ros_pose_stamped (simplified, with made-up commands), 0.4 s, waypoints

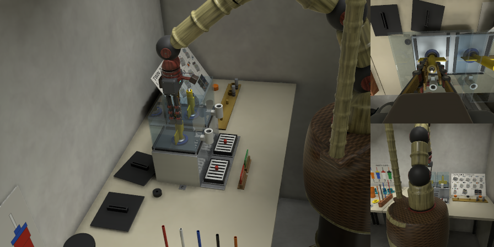R 479 455 263, 0 0 -100, 64 -77 0, 22. Base. Camera -666 1104 1164, 70 -42 -58, -57 -82 -10
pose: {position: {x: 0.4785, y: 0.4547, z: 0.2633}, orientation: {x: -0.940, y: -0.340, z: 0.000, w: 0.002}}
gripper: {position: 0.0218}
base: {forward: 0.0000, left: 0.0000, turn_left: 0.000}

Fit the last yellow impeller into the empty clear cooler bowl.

pose: {position: {x: 0.4784, y: 0.4552, z: 0.2624}, orientation: {x: -0.940, y: -0.340, z: 0.001, w: 0.001}}
gripper: {position: 0.0373}
base: {forward: 0.0001, left: 0.0001, turn_left: 0.000}
